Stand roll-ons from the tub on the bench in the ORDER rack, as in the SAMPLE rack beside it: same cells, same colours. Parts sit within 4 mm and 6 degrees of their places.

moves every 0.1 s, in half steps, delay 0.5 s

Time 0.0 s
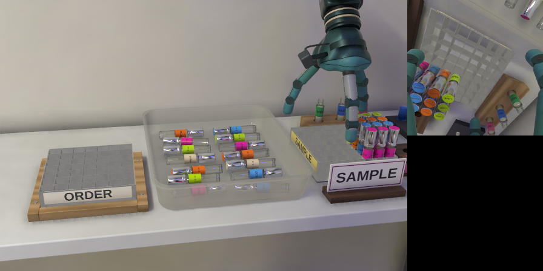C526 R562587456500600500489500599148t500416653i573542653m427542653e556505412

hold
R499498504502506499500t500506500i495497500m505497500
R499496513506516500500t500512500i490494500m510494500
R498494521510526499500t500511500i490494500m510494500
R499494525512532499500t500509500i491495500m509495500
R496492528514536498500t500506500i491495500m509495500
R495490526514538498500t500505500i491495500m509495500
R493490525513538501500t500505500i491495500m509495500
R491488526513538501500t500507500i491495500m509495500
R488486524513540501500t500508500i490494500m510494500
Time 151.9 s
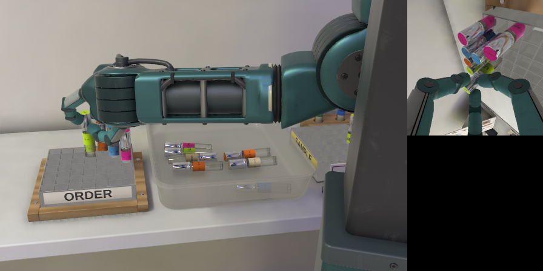C526 R456582432448563558459541418015t500483652i511507651m485509652e543539377

Rt500497500i503502500m498501500
Rt500494500i506504501m495503500
Ri507504501m496502500
hold
Ri504502501
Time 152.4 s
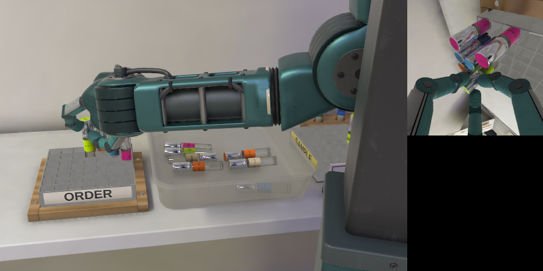C526 R456585432448563558459541418018t500481653i512507651m483510653e542539377

hold
hold
R505494495
R510486491
R513474488499498496500
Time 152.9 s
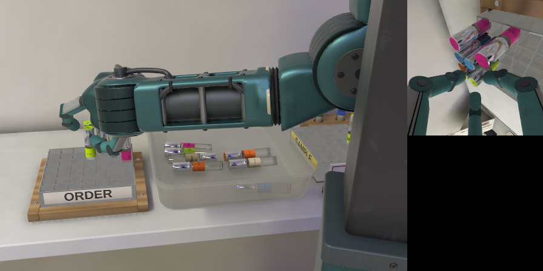C526 R456585432448563558459541418032t500476653i520512652m479512653e542539377

R516468489498494492500t500503500i498499501m503498500
R521470494495490483500t500504499i497498499m504498499
R527480501492486473500t500510496i488493495m513493495
R532488503491482467500t500502499i497498499m503498499
R539494506491482467500t500506498i492495497m508495497
R545498504491482467500t500496502i505503502m495503502
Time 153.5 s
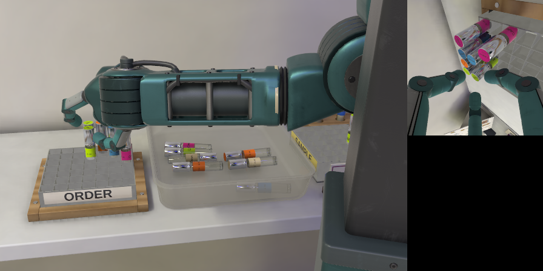C526 R458581430448564557460541418032t500476653i521512652m479512653e545539376

R547500505491482467500i505503502m495503502
R547502505489482468500t500496502
R548504507490482465500
R548506507490482465500
R548510507490482465500
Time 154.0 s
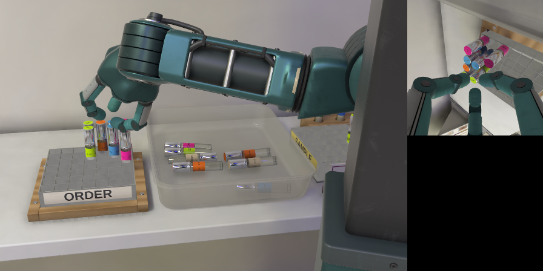C526 R467578430460581544485541410013t500483651i512507650m488507650e553541376

R546512510489482468500
R545512512491482467500
R543512513491482467500
R541512513490482465500
R539514514488482466500
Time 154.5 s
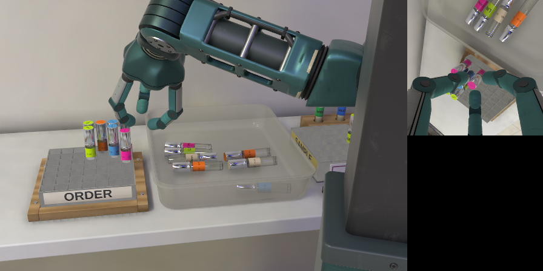C526 R480579431480593531511533406025t500479652i518510652m482510652e556541377

R535516515489482468500
R534516515491482467500
R532516516491482467500
R528518517491482467500
R525520516491482467500
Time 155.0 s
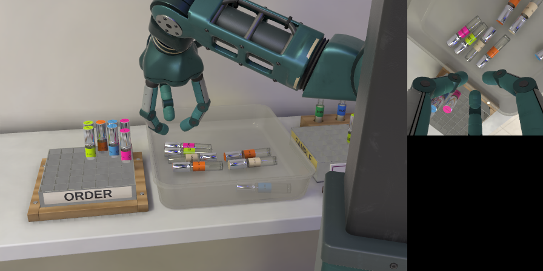C526 R490582434501598521532520407025t500479652i518510652m482510652e555541379

R523520514491482467500
R518520513489482468500
R515522510489484470500
R512524507492484471500
R507524504493486477500
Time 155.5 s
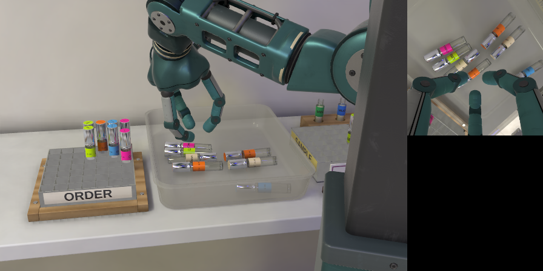C526 R500587438529595514550498414025t500479652i518510652m482510652e550540383

R503520503495490481500
R502512501497494488500
R500504500
hold
hold
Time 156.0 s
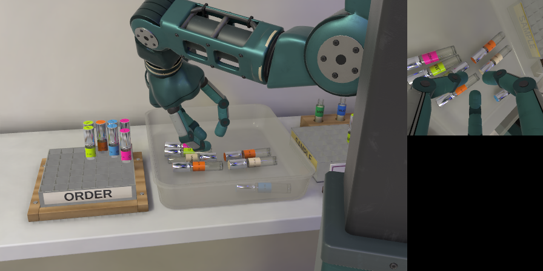C526 R504593440551585513559476423025t500479652i518510652m482510652e543538387

R510506491
R518516482
R515524481
R504528486
R493528491
R486524496
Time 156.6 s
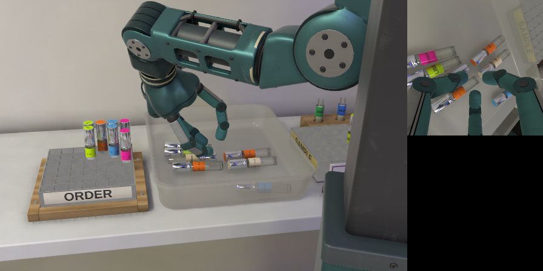C526 R505594441555583513560472425025t500479652i518510652m482510652e541537388

R487518499
R492514500
hold
R499506498499500502500t500498501
Rt500497501
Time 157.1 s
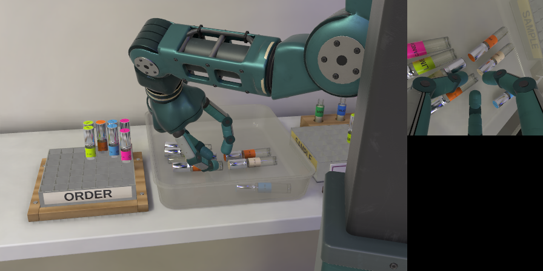C526 R506601437555583513560472425025t500479652i518510652m482510652e543538386

Rt500500501i499499501m501500501
Rt500503501i497498501m503498501
Ri496498500
Rt500497501i498499500m498501501
Rt500502498i495497497m504498497
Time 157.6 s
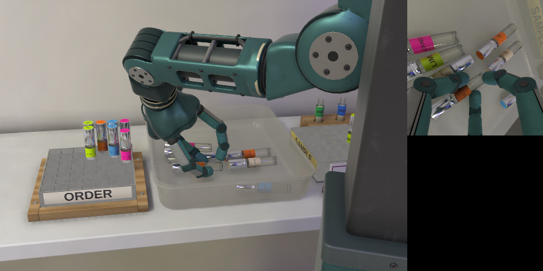C526 R505603437554583513560473425023t500482652i518510652m483510652e542537386

Rt500506497i491495495m509495495
R502504499t500505498i493496496m507496497
R503500497
R509496493500502500500
R517496487500504500500i496498499
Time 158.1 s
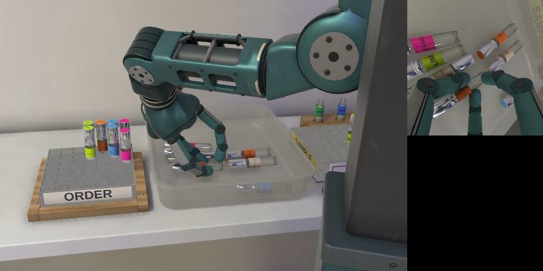C526 R505602437554583513560473425020t500483652i516509653m484509653e542537386

R525498478500506500500t500506498m508495496
R532498472498508501500t500507497m508494495
R533500470500508500500m508494495
R528500475500506500500m508494496
R522502481500504500500m508494496
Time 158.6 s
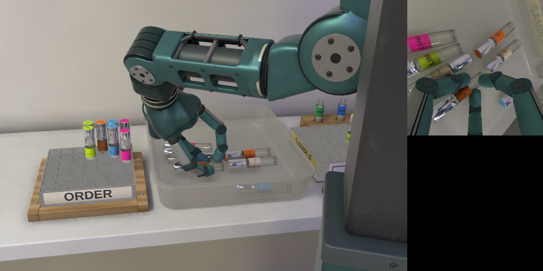C526 R506602436555583512559473424015t500483652i511507650m485509652e543538385

R512504490m507494496
R507506496t500505498m506495497
R503508497t500502499i499500500m502498499
Rt500499500i501500500m499500500
R502506499t500499500
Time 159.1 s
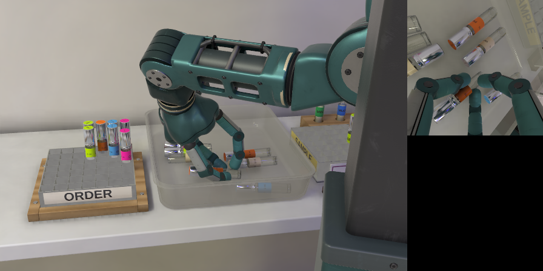C526 R513602430555583509555473421014t500484652i511506650m485509652e549540382

Rt500498500i502501501m498501500
Rt500498500i502501501m498501500
Rt500496500i503502501m497502500
Rt500496500i503502500
Rt500495500m497502500
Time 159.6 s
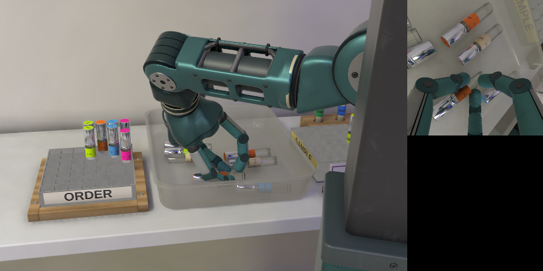C526 R514602428555583509554473421017t500482652i512507650m484509652e551540381

hold
R496502501t500496501m496502500
R484498501500504500500t500496502i499500500m497502501
R466494499500506500500i502501502m499500501
R454494499500508500500t500501500i498499500m505497499
R449500498500508500500t500507497i493496497m511494496
R453506497500506500500t500500501i503502502m499501501
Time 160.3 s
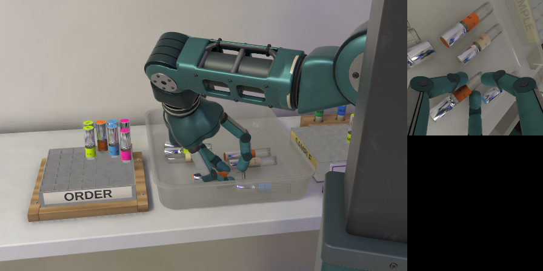C526 R514603428555583509554473421024t500479650i516509650m482510651e551540381

R464508498500504500500i506503502
R480506497t500496502m493504503
Rt500495502m497502501
Rt500494502m497502501
Rt500499501i498499500m500500501
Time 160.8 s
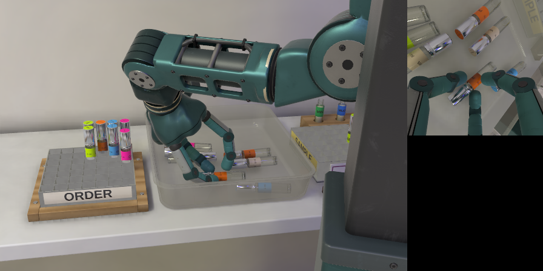C526 R506602428555583506550472418020t500480651i514508650m485509650e543538384

R500506500t500502501i496498500m503498501
Rt500503501
Rt500503501i496498500m503498500
Rt500498500i496498500m499501500
Rt500497500i496498500
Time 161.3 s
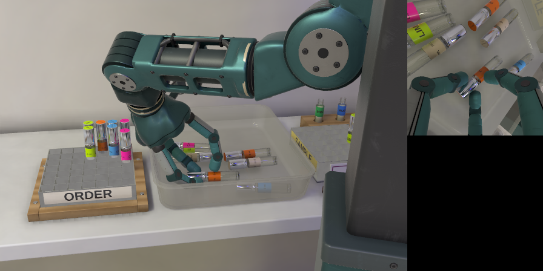C526 R501602428556583505548473417026t500480651i520512652m482510652e537536385

Rt500502499i497498498m504498498
Rt500507498i493496496m508495496
R502504499
R502492499i493496497m507496497
R504480499i495497498
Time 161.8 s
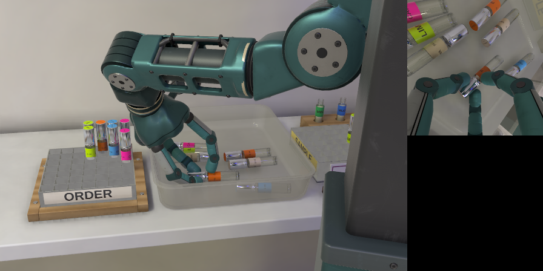C526 R501602428556583505549473417020t500482652i516509652m484509652e537536386

R504468499t500506498m508495497
R502460499i496498498m509495496
R500458500i497498499
R501464502t500505498i500500501m507496497
R501478502i503501502m506496497
Rt500506497i501501500m507495496
